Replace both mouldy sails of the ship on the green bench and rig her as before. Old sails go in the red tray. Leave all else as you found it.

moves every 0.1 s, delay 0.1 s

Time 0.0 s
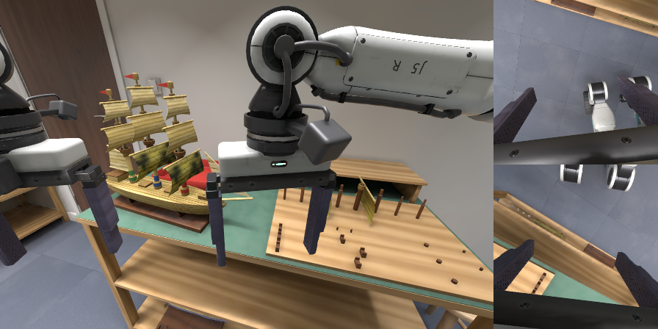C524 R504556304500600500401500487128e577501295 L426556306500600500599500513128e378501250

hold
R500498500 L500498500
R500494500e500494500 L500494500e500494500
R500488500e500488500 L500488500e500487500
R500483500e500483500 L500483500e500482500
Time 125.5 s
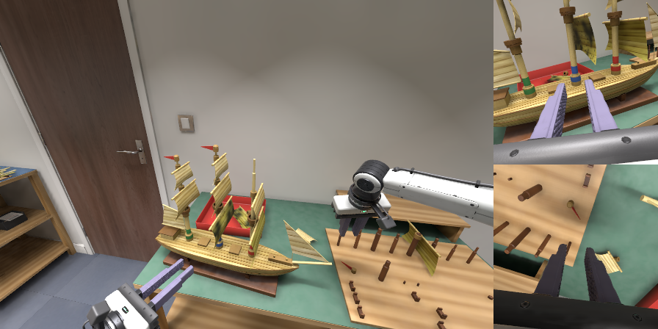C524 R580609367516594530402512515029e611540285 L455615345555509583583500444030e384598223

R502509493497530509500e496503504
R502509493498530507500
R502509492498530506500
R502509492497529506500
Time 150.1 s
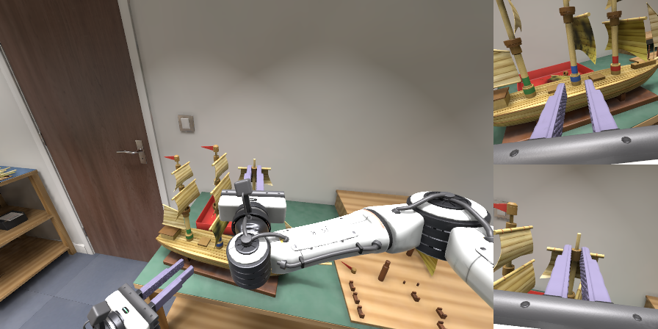C524 R502550368508492599600500492015e571545307 L455615345555509583583500444030e384598223

hold
hold
R500500499
R500498494
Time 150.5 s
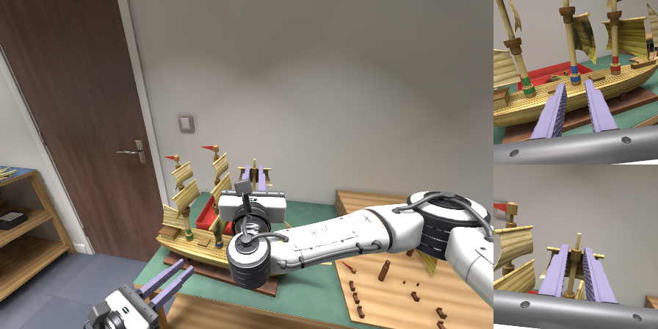C524 R502550368508492599600500492024e571545307 L455615345555509583583500444030e384598223

R499496487
R498495484
R499494483
R501492485504493499500
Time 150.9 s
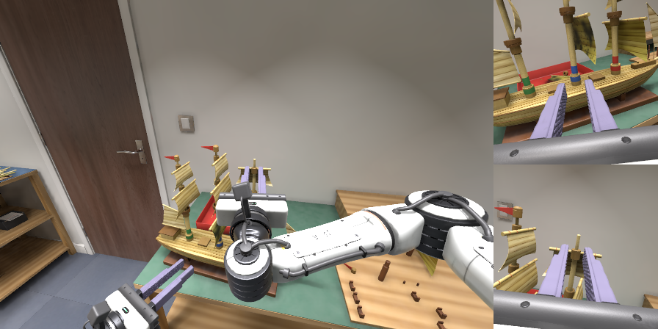C524 R502548361508492599600500492024e570545308 L455615345555509583583500444030e384598223

R504491488507484499500e539489491
R511493494504477499500e564481480
R516495500498474498500e582479463
R518499502492474496500e581479450 Le499500501
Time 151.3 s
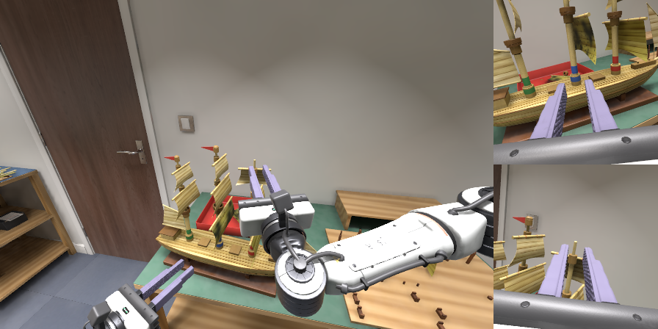C524 R505545358481487597598497519024e586541303 L455615345555509583583500444030e384598223

R516502503487476495500
R514503503485477494500
R513505505486478493500
R512505506487479494500e522480465
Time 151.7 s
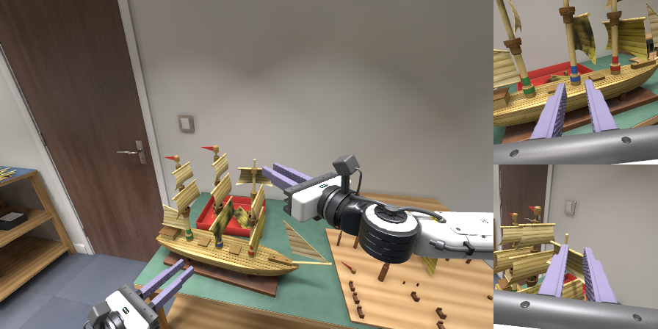C523 R512546360448508585585497552024e616533280 L455615346555509583583500444030e384598223

R510504506489481495500
R507502506492484497500
R506499506496489499500
R504498504
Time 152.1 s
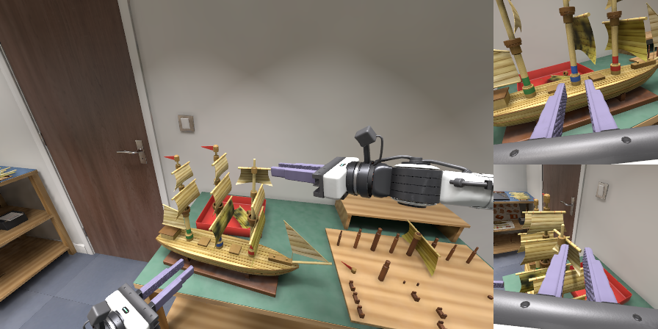C524 R517547363429522567569502573024e621521269 L455615345555509583583500444030e384597223

hold
hold
hold
hold
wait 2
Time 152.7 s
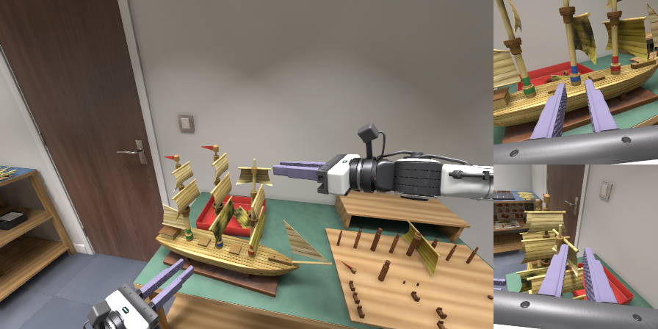C524 R517547363427522565567502574024e619517268 L455615345555509583583500444030e384597223

R499501500
hold
hold
hold
R493502506501500501500
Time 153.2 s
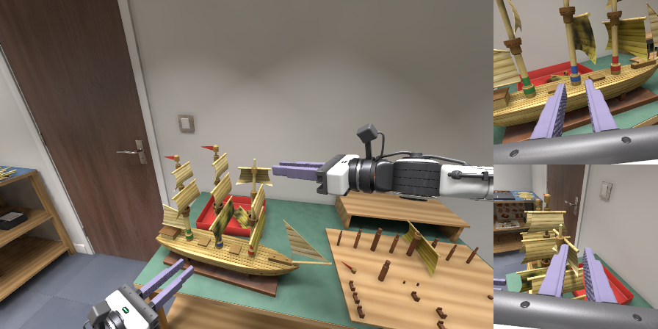C524 R517547363427522565567502574024e619517269 L455615345555509583583500444030e384597223

R487504512
R489505512501500501500
R493502507
R496501504
